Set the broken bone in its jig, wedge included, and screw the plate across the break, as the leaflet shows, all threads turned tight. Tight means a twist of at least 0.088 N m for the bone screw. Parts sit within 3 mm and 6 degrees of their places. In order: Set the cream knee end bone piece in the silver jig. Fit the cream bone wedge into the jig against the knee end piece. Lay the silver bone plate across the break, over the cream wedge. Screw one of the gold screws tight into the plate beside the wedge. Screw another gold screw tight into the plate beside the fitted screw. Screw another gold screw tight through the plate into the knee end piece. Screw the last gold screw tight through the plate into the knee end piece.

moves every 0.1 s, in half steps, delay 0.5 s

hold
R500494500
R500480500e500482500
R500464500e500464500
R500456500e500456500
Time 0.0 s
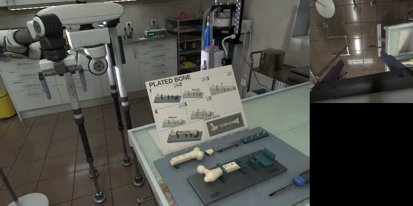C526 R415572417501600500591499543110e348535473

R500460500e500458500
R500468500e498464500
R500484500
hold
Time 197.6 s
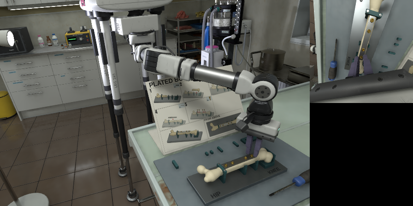C526 R569619380500600501425499567013e498551434

R500480500500500500540
R502494500500500500536
hold
hold
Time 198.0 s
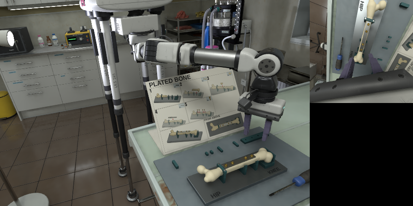C526 R569600379500600501425499567050e499542436

hold
hold
hold
hold
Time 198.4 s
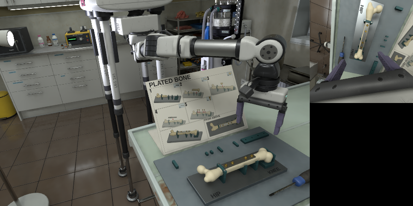C526 R569594379500600501425500567103e500540436

hold
hold
hold
hold
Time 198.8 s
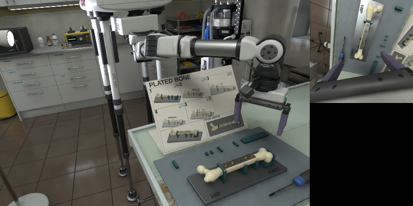C526 R569594379500600501425500567110e500540436

hold
hold
hold
hold
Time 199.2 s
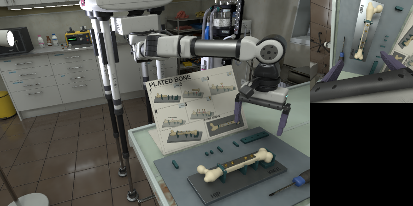C526 R569594379500600501425500567110e500540436

done
